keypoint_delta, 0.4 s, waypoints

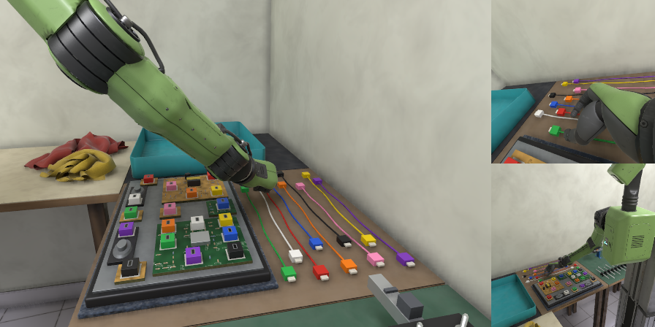R 12 310 767, -24 64 73, 96 7 26, 15, tips 15 26 124, 15 68 125, 6 43 74, -10 40 66. Base. Camera 359, 0 32 95, 100 1 0

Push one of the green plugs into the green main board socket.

R472497563522537473532533470t500501499i500500500m500500499 B500500500
